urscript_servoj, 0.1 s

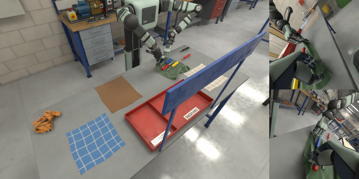R joints 104 25 37 111 9 -14 -102, 349 -49 62, -14 -3 -99, -13 99 -1, 0, tips 13 36 105, 19 44 106, 3 41 105, -11 38 102. L joints 87 51 33 137 -6 37 -111, 276 111 28, 0 -1 -100, -53 85 -1, 33, tips 12 -17 104, 18 -62 106, 3 -62 106, -11 -62 102. Torso joints 836. Base. Camera 1059 -794 770, -57 39 -72, 58 82 -1
servoj([1.8170, 0.4311, 0.6472, 1.9429, 0.1507, -0.2517, -1.7827]) # right
rq_move(255) # right
set_thumb([0.013, 0.036, 0.105]) # right
set_index([0.019, 0.044, 0.106]) # right
set_middle([0.003, 0.041, 0.105]) # right
set_ring([-0.011, 0.038, 0.102]) # right
servoj([1.5208, 0.8896, 0.5725, 2.3940, -0.1095, 0.6454, -1.9427]) # left
rq_move(151) # left
set_thumb([0.012, -0.017, 0.104]) # left
set_index([0.018, -0.062, 0.106]) # left
set_middle([0.003, -0.062, 0.106]) # left
set_ring([-0.011, -0.062, 0.102]) # left
set_torso([0.836])
set_base([0.000, 0.000, 0.0000])

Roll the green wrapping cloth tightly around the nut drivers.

set_thumb([0.017, 0.065, 0.090]) # right
set_index([0.015, 0.023, 0.096]) # right
set_middle([0.004, 0.032, 0.100]) # right
servoj([1.4935, 0.8807, 0.5745, 2.3747, -0.1337, 0.6419, -1.9635]) # left
rq_move(149) # left
